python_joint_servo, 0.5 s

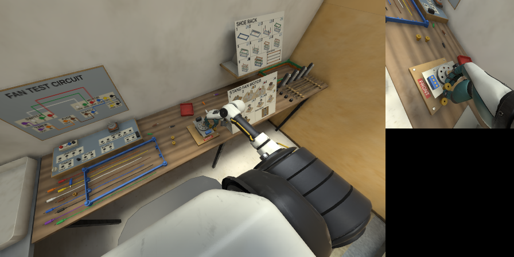R joints -2 41 100 58 -63 -28, 422 -374 895, -1 0 -100, 85 52 -1, 16, tips 15 31 125, 24 62 125, 6 63 126, -10 41 60, -22 41 54. Torso joints 459. Base. Head -29 55. Camera 53 -38 1553, 50 -28 -82, -49 -87 0
arm.servo_j([-0.041, 0.712, 1.752, 1.004, -1.092, -0.486])
arm.gripper.move(0.016)
arm.move_thumb(0.015, 0.031, 0.125)
arm.move_index(0.024, 0.062, 0.125)
arm.move_middle(0.006, 0.063, 0.126)
arm.move_ring(-0.010, 0.041, 0.060)
arm.move_little(-0.022, 0.041, 0.054)
torso.move(0.459)
base.move(0.000, 0.000, 0.000)
head.move(-0.507, 0.958)

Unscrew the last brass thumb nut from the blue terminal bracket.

arm.servo_j([-0.101, 0.474, 1.868, 0.257, -1.135, 0.366])
arm.gripper.move(0.024)
arm.move_thumb(0.015, 0.027, 0.125)
arm.move_index(0.024, 0.066, 0.125)
arm.move_middle(0.006, 0.067, 0.125)
arm.move_ring(-0.010, 0.041, 0.061)
arm.move_little(-0.022, 0.041, 0.055)
